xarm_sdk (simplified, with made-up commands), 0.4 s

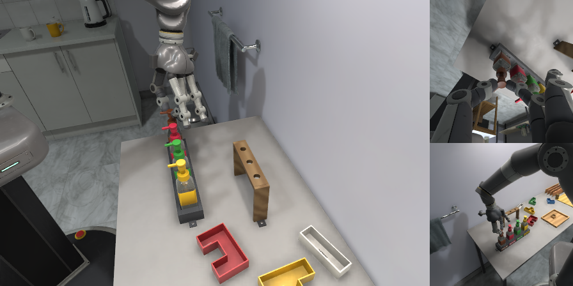R 233 474 179, 0 -25 -97, 100 -1 0, 14, tips 0 -19 175, 30 102 174, 0 18 177, -30 96 176. Base. Camera 770 63 578, -53 57 -63, 77 63 -7
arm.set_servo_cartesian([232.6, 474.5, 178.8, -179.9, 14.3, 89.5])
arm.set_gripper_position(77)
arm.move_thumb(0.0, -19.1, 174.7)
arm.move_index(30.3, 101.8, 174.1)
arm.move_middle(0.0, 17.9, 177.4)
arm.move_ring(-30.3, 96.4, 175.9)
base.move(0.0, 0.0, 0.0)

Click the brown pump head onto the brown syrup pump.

arm.set_servo_cartesian([232.0, 474.8, 164.6, -179.9, 14.4, 89.6])
arm.set_gripper_position(0)
arm.move_thumb(0.0, 6.7, 161.9)
arm.move_index(30.3, 108.2, 169.7)
arm.move_middle(0.0, -23.5, 153.7)
arm.move_ring(-30.3, 96.0, 176.1)
